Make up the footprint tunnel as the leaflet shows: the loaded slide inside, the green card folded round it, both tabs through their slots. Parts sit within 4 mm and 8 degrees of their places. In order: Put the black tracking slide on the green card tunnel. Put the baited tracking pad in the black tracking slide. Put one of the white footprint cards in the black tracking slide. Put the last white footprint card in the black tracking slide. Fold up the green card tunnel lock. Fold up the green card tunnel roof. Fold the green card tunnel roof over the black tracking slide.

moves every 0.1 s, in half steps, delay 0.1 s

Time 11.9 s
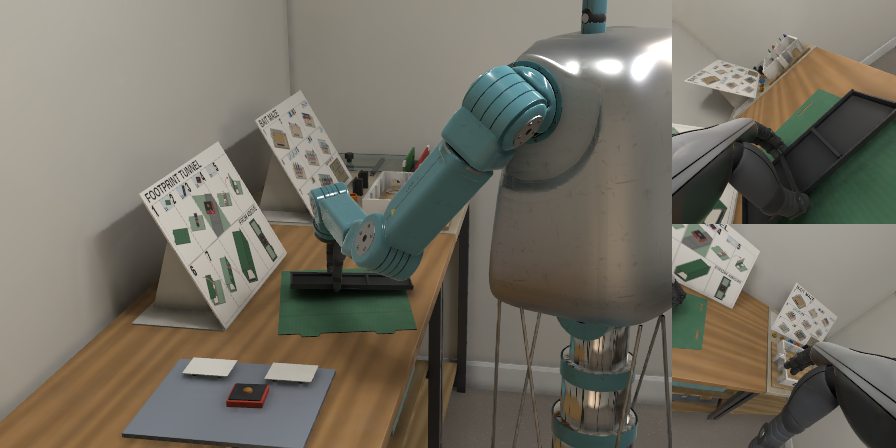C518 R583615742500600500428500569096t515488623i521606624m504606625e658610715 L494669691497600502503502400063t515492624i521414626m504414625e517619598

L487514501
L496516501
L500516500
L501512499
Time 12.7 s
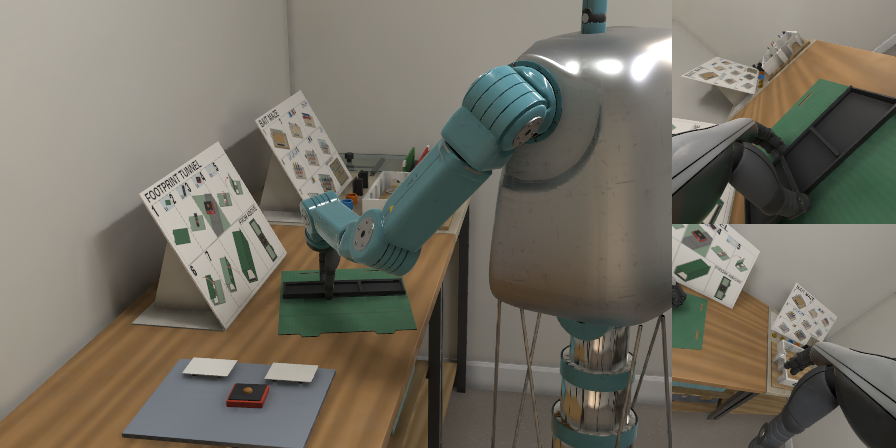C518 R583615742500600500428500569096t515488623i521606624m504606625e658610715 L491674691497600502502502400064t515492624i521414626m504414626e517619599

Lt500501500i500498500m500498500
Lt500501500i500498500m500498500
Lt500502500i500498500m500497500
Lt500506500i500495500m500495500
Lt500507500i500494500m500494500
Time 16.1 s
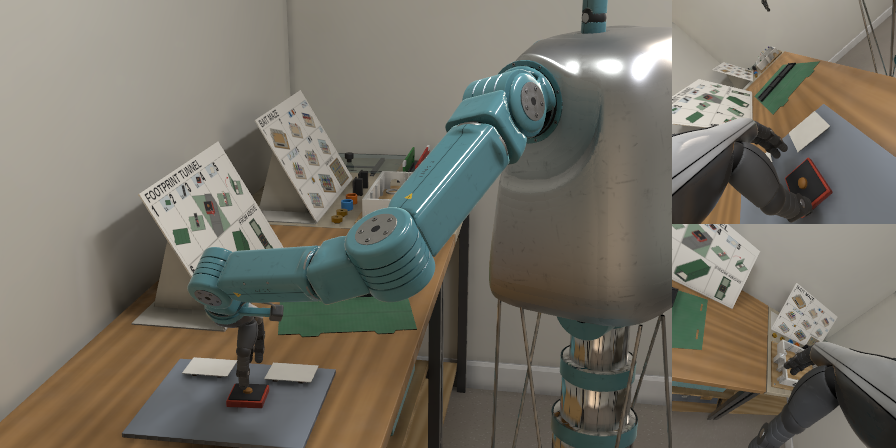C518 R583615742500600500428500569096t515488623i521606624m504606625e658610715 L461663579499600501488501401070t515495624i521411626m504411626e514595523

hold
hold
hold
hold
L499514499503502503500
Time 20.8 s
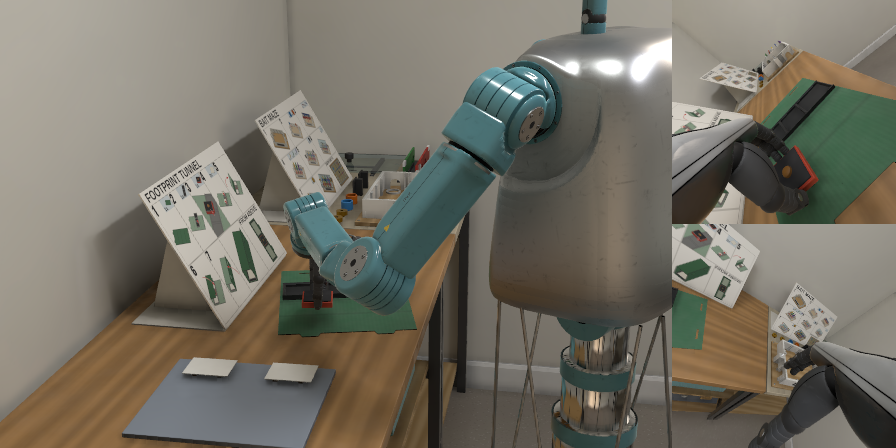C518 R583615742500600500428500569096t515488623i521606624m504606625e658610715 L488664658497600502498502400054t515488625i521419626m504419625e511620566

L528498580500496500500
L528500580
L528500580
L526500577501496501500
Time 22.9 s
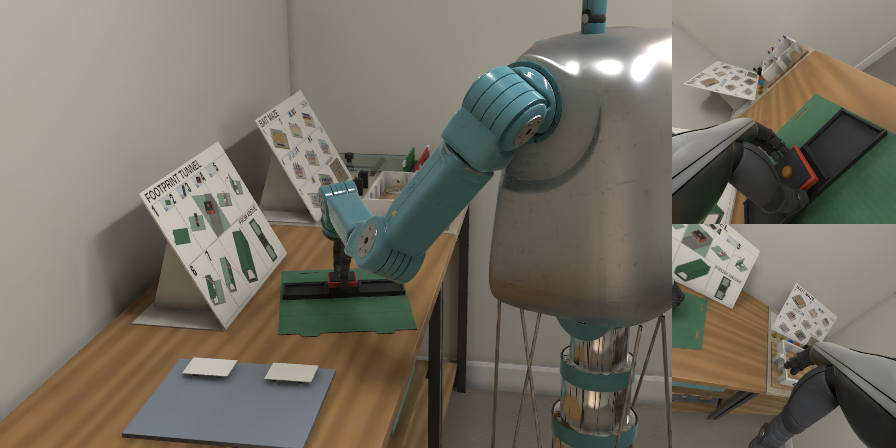C518 R583615742500600500428500569096t515488623i521606624m504606625e658610715 L499669691496600502504502400054t515488625i521419626m504419625e518621597

L500514500
L500510500
L501506501
Lt501492499i499505499m501504499
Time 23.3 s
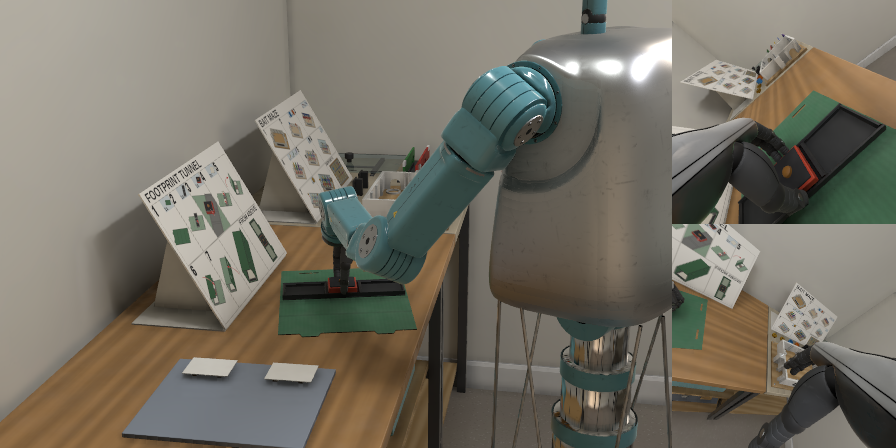C518 R583615742500600500428500569096t515488623i521606624m504606625e658610715 L499671691496600502504502400054t515488625i521419626m504419625e519621597

Lt500497500i500502500m500501500
Lt500501500i500499500m500499500
Li500498500m500498500
Lt500501500i500498500m500497500
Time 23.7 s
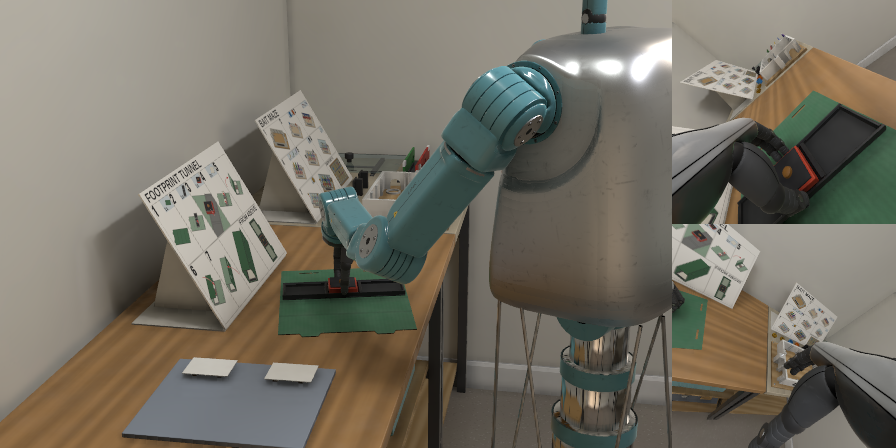C518 R583615742500600500428500569096t515488623i521606624m504606625e658610715 L499671691496600502503502400056t515490625i521419625m504419625e519621597

Lt500502500i500497500m500497500
Lt500506500i500494500m500494500
Lt500506500
Lt500504500
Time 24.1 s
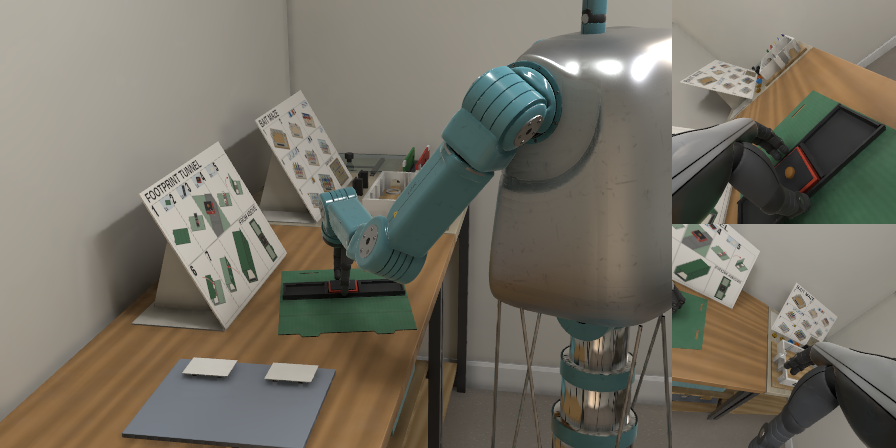C518 R583615742500600500428500569096t515488623i521606624m504606625e658610715 L499672691496600502503502400064t515493625i521414626m504414625e519621597

Lt500501500
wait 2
L500488500
L499476499
L493464490
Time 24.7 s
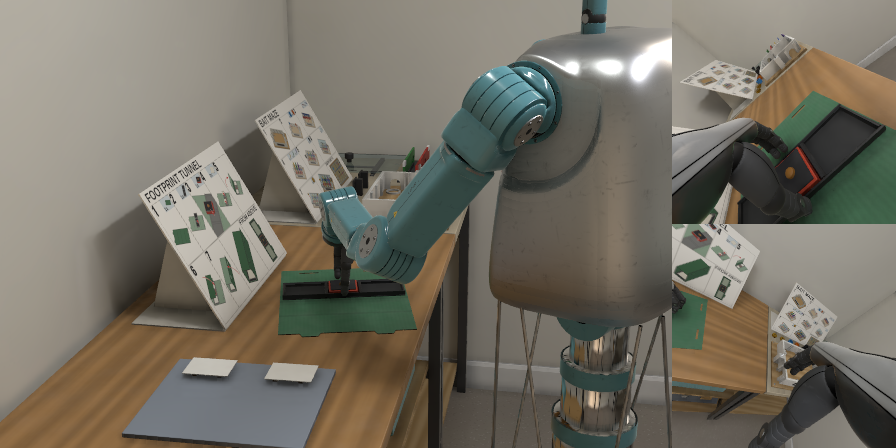C518 R583615742500600500428500569096t515488623i521606624m504606625e658610715 L499670691496600502503502400069t515495625i521412625m504412625e518621597

L485460478500502500500i500499500m500499500
L466472449500504500500
L448486420499506499500
L437496403500508497500
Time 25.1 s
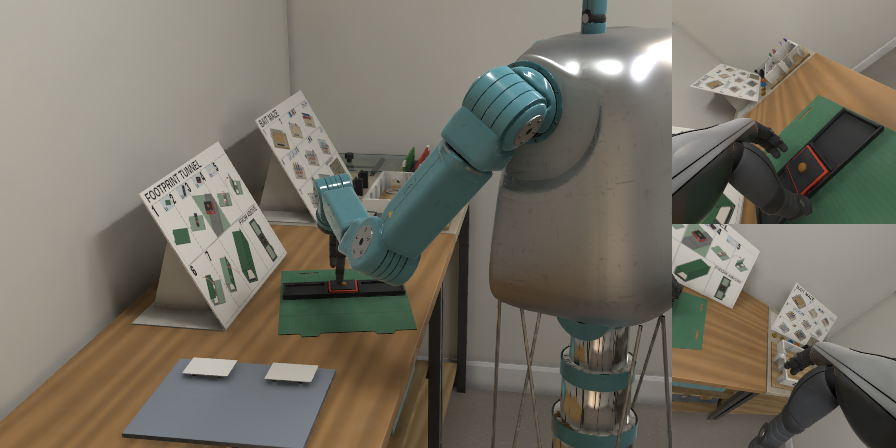C518 R583615743500600500428500569096t515488623i521606624m504606625e658610715 L495663686496600502502502400069t515495625i521411625m504411625e515620592

L433498399500508497500
L434500397499508499500
L434500397499508499500e480482429
L431498397499508499500
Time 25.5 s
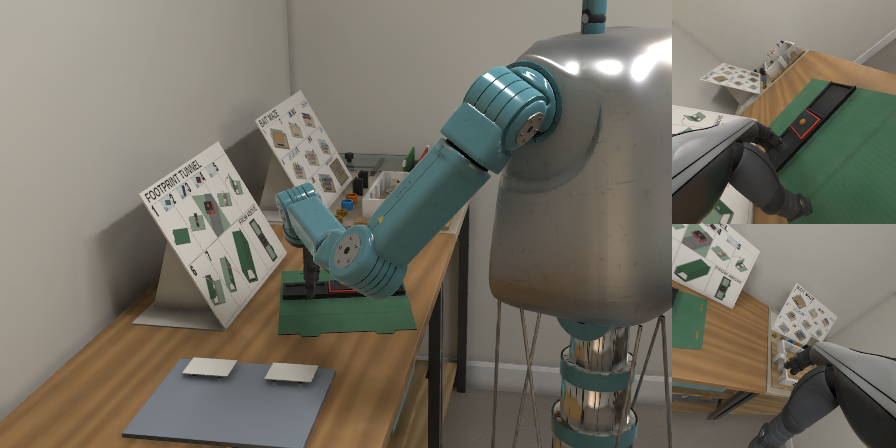C518 R583615742500600500428500569096t515488623i521606624m504606625e658610715 L482663664497600502496502400069t515495625i521411625m504411625e508618574

L431500397497508497500
L431500397499508499500
L431500397499508499500
L433500396499508499500
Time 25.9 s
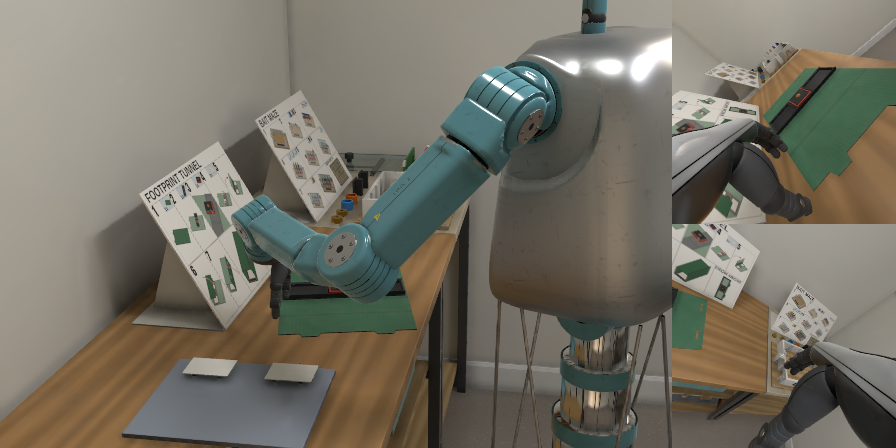C518 R583615742500600500428500569096t515488623i521606624m504606625e658610715 L467662642499600502490501400069t515495625i521411625m504411625e504612561

L434498397497508500500
L433498399497508500500
L434500400499508499500
L438502407499506499500
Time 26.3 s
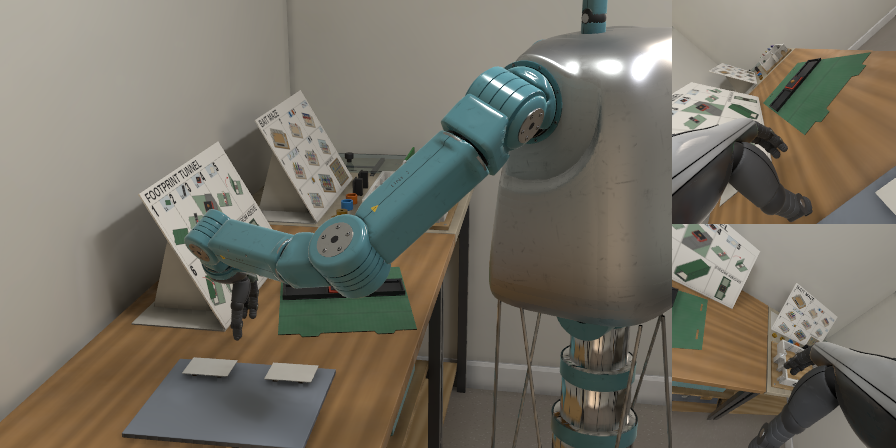C518 R583615742500600500428500569096t515488623i521606624m504606625e658610715 L453662620499600501484501401069t515495625i521411625m504411625e501606553

L448506420497506500500
L469510452
L489514483
L499510499
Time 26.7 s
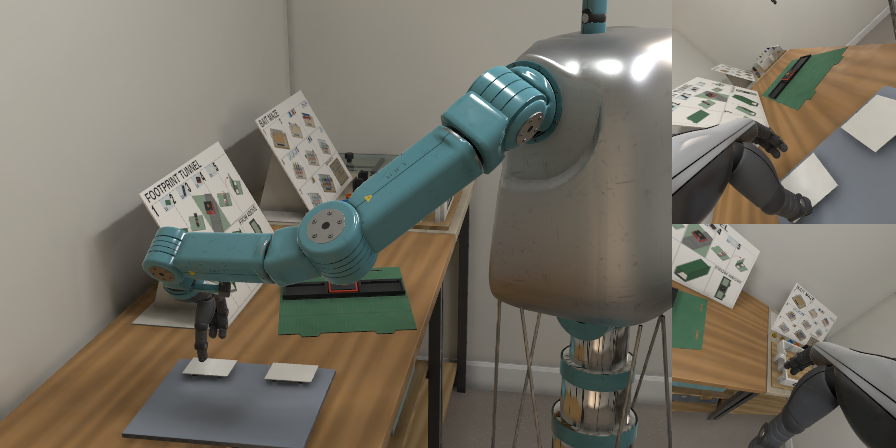C518 R583615742500600500428500569096t515488623i521606624m504606625e658610715 L442663604500600501480501402070t515495625i521411625m504411625e498602554

hold
hold
hold
hold
L494514497503500503500
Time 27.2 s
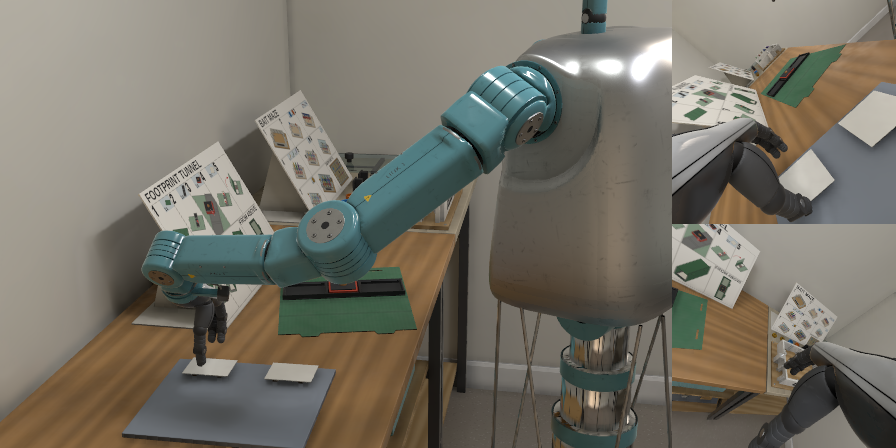C518 R583615742500600500428500569096t515488623i521606624m504606625e658610715 L442664603500600500480500402070t515495625i521411625m504411625e497602555

L492528497505500506500
L493530498
L497526500501500501500
L499522501
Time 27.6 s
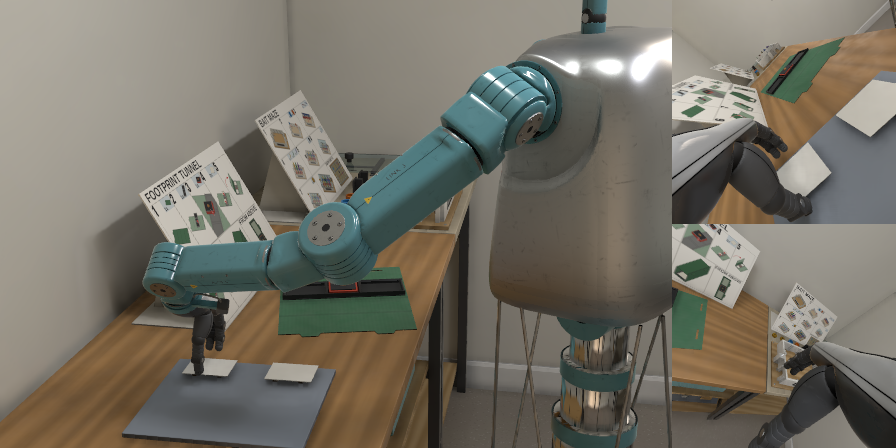C518 R583615742500600500428500569096t515488623i521606624m504606625e658610715 L441669603497600502480502402070t515495625i521411625m504411625e498603557

L500518500
hold
hold
L500502500
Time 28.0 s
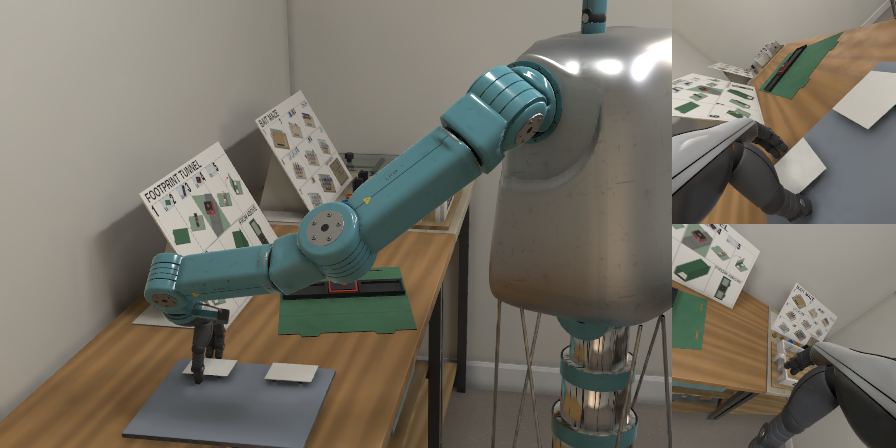C518 R583615742500600500428500569096t515488623i521606624m504606625e658610715 L440672603497600503480502402070t515495625i521411625m504411625e498604559

hold
Lt500501500
hold
Lt500498500i500503500m500503500
Lt500492500i500508500m500508500
Lt500489500i500512500m500512500
L500502500t500489500i500505500m500505500
Lt500491500i500505500m500505500
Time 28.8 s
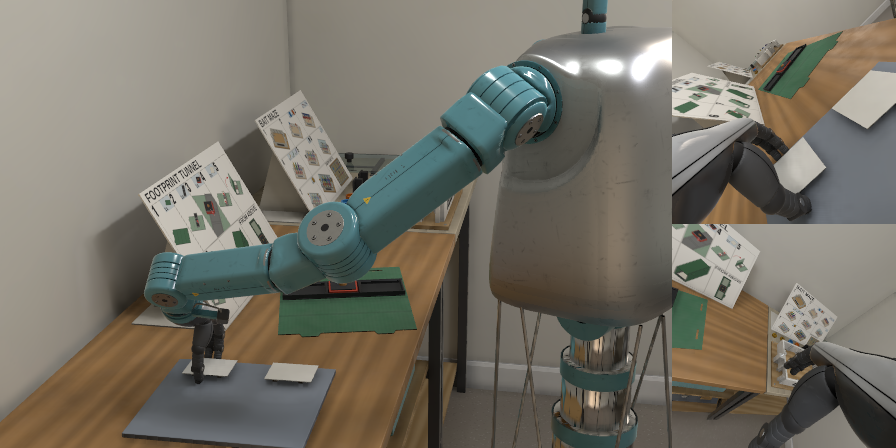C518 R583615742500600500428500569096t515488623i521606624m504606625e658610715 L440672603497600502480501402060t515493625i521418625m504418625e497604559

Lt500499500i500501500m500499500
L501500501
L501490501
L500476503t500496500i500501500m500501500
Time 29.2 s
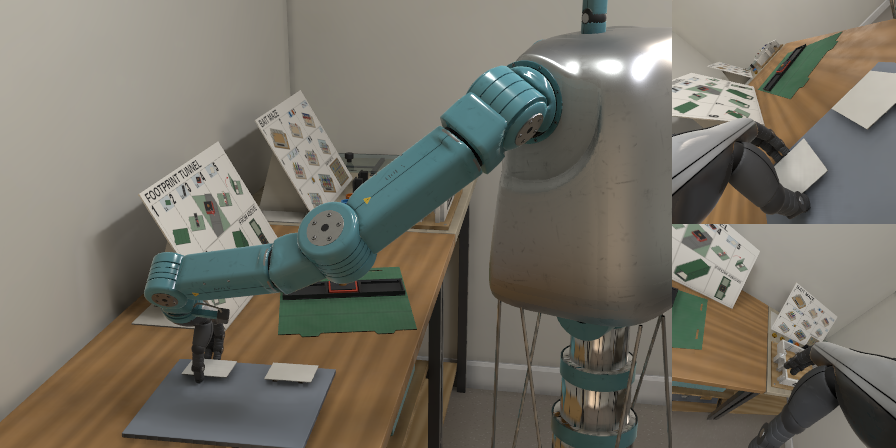C518 R583615742500600500428500569096t515488623i521606624m504606625e658610715 L441672603497600502480501402057t515492625i521421626m504420625e498604559

L502466511501498501500m500502500
L511466523i500502500
L522478545501496504500
L532488566501494507500
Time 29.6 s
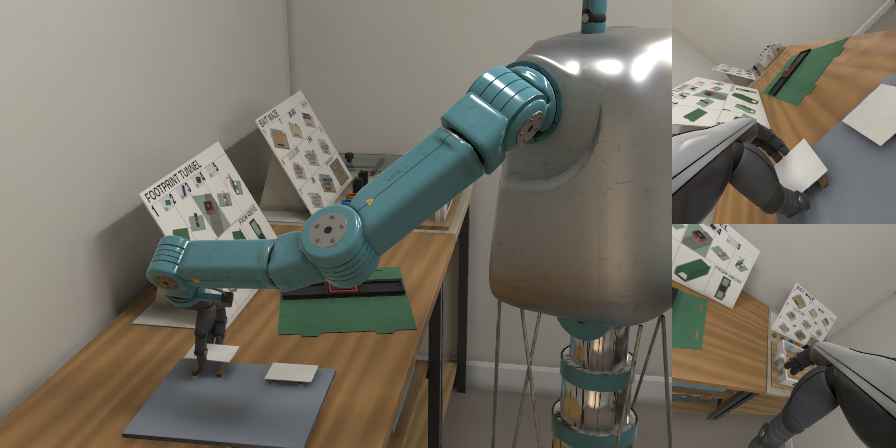C518 R583615742500600500428500569096t515488623i521606624m504606625e658610715 L443665608495600502482502402056t515491625i521421626m504420625e499604554

L535494579503494509500
L537496581503494509500
L537500581501494510500
L535498579501494510500
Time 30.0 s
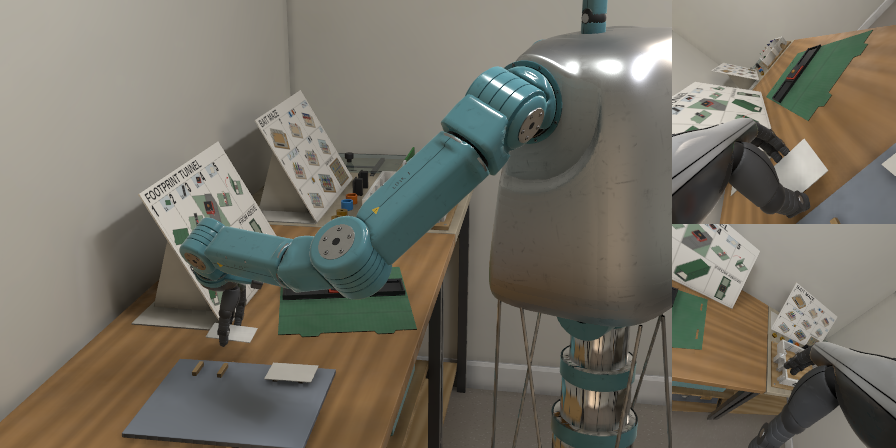C518 R583615742500600500428500569096t515488623i521606624m504606625e658610715 L449665623489599503486501401056t515491625i521421626m504420625e502608554

L537498581503496509500
L537498581503494509500
L537498581501494507500
L537498581500494508500
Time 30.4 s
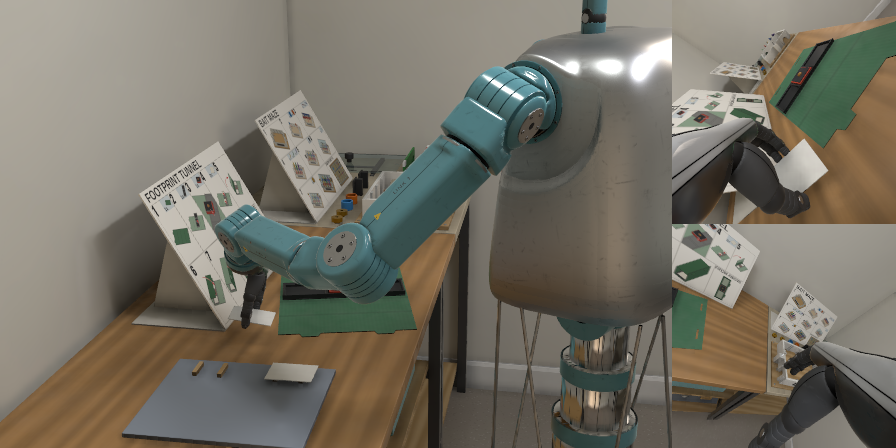C518 R583615742500600500428500569096t515488623i521606624m504606625e658610715 L457664640483598503490501400056t515491625i521421626m504420625e504612559

L538498579501494510500
L537498581503494509500
L537498581503494509500
L537498581501494510500
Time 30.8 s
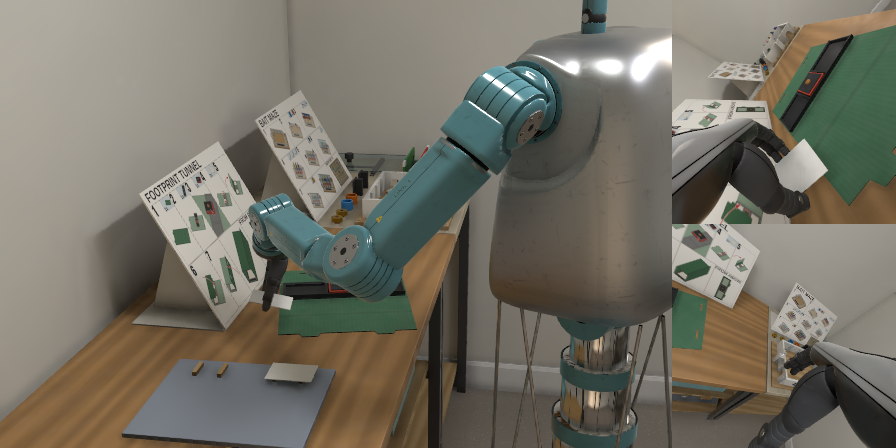C518 R583615742500600500428500569096t515488623i521606624m504606625e658610715 L465664658477597502495501400056t515491625i521421626m504420625e507616569

L538498579501494510500
L538498579500494508500
L537498581500494508500
L535500579501496510500
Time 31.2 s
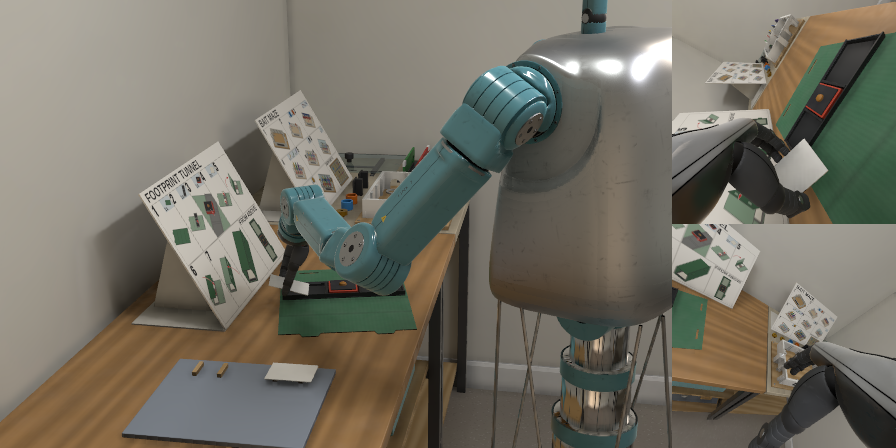C518 R583615742500600500428500569096t515488623i521606624m504606625e658610715 L472663675470595501499501400056t515491625i521421626m504420625e511619582

L536500573503496509500
L530502565501496507500
L518510540501496504500
L507514516
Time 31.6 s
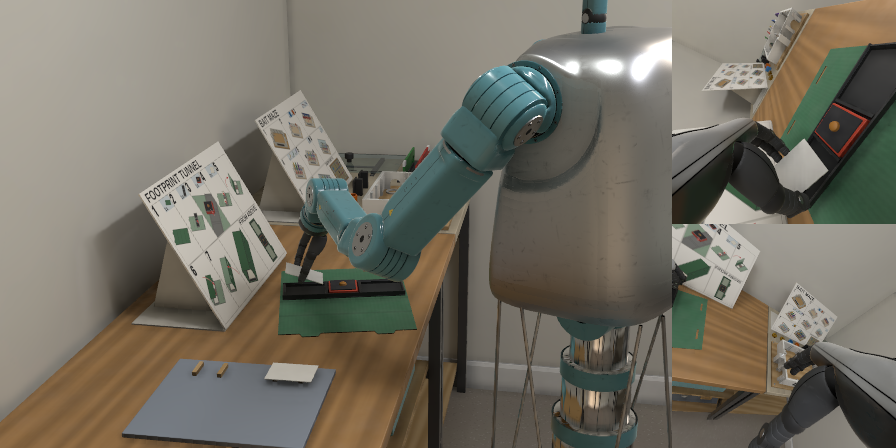C518 R583615742500600500428500569096t515488623i521606624m504606625e658610715 L479664690465594501502502400056t515491625i521421626m504420625e516619596

L501510501
hold
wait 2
Lt501497500
hold
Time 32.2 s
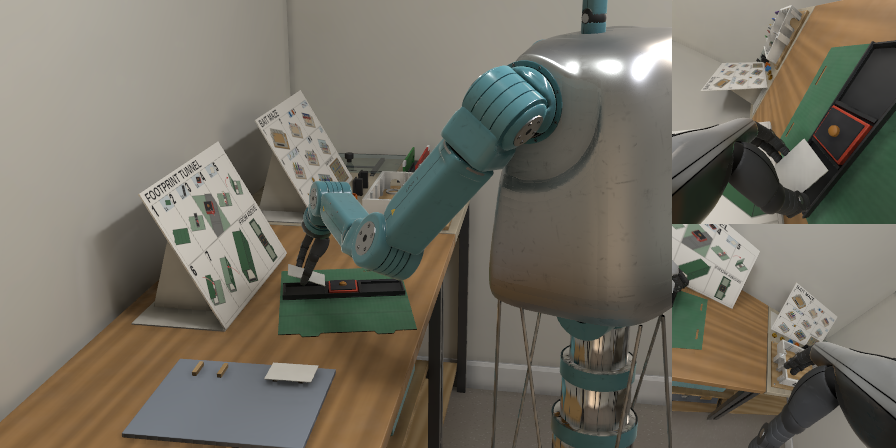C518 R583615743500600500428500569096t515488623i521606624m504606625e658610715 L479665691465594501503502400056t515491625i521421626m504420625e517620598

hold
L499510501
L497518503500500497500
L500520503
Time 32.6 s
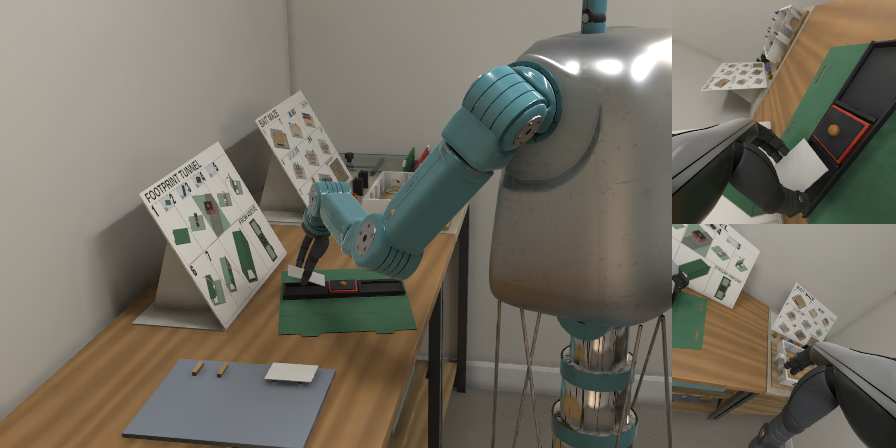C518 R583615742500600500428500569096t515488623i521606624m504606625e658610715 L479666691465594501503502400056t516491625i521421626m504420625e517620598

L500518503500500497500
L500516500
L500512500
hold
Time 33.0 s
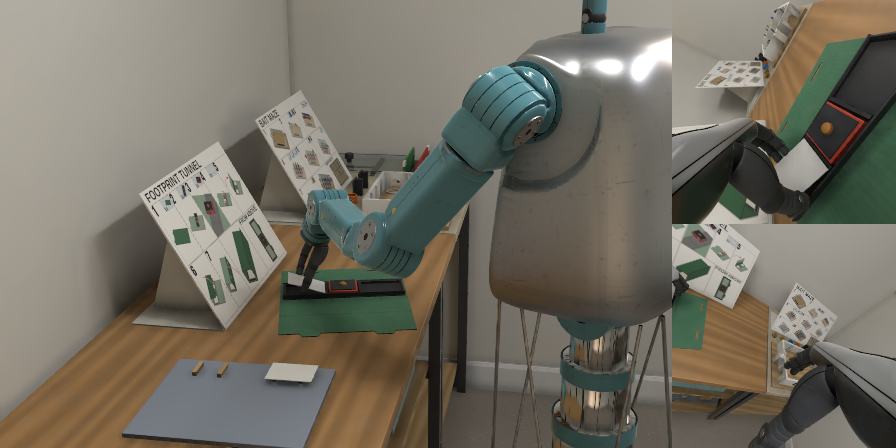C518 R583615742500600500428500569096t515488623i521606624m504606625e658610715 L479670691467594501503502400056t516491625i521421626m504420625e518619599

Lt500498500
Lt500499500i500501500m500501500
Lt500501500i500499500m500499500
Lt500501500i500498500m500498500
